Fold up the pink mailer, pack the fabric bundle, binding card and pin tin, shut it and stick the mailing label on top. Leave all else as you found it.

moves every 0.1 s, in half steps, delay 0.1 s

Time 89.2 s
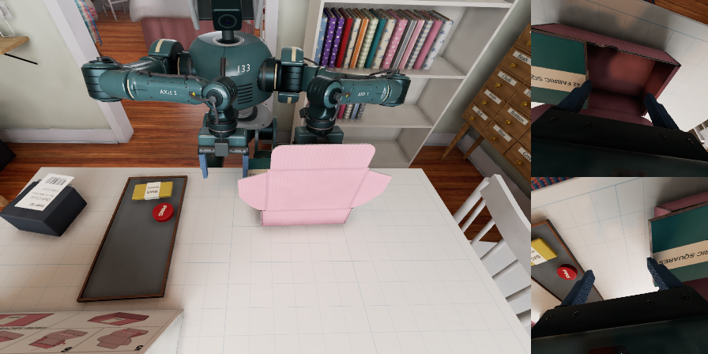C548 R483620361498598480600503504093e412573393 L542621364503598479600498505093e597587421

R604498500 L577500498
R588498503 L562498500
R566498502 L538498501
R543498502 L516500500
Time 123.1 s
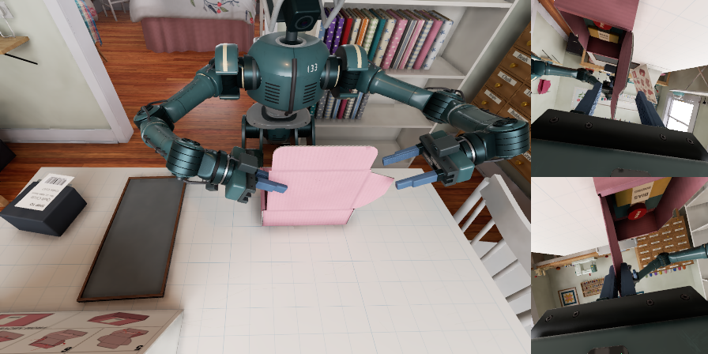C548 R515603339590542506494498600007e425604395 L575596341409542494508502400060e639596415

L544518453500478500500e503502503
L508528437500470500500
L473534444501474498500
L450536469
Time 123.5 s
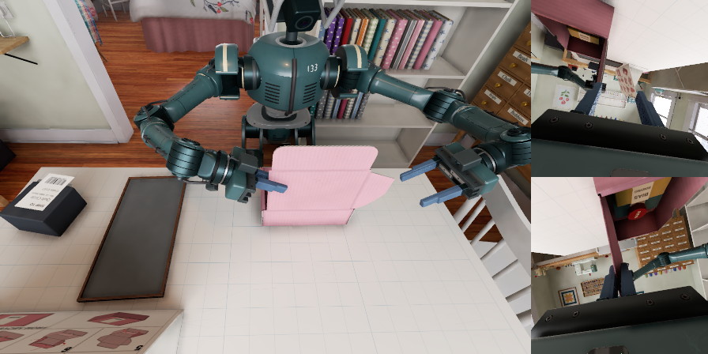C548 R515603339590542506494498600007e425604395 L579602330412543478526502403060e638598414

L452528499
L475514521
L492500535
L490498541
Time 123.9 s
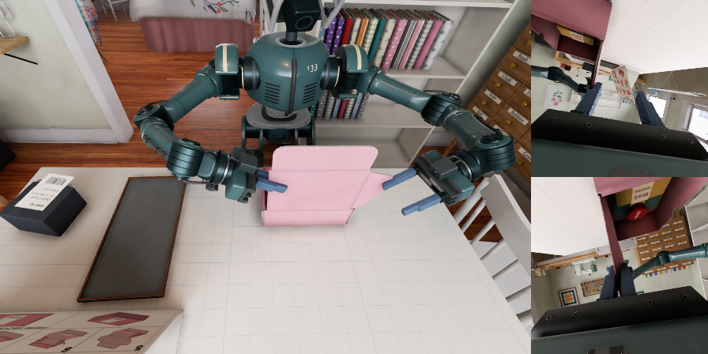C548 R515603339590542507493498600007e425604395 L572605333413543476527502404060e640600416

R500500500500502500500 L483498540
L474500538e520496527
L466500532
L460500527500504500500
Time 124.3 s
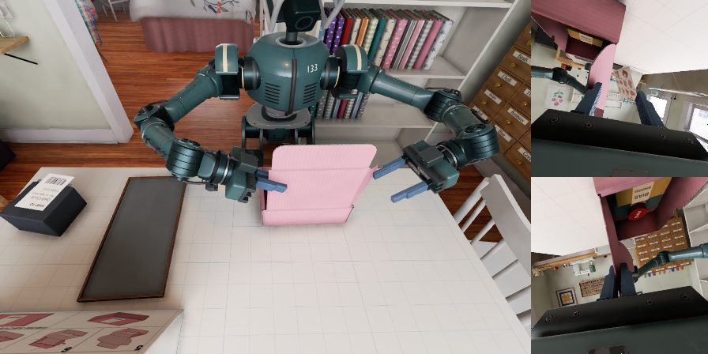C548 R515603340590542507492499600007e425604395 L568605341413543476527502404060e644600421

L456500518500506500500
L453500510500508500500
L455500504500512500494
L456500500500514500500
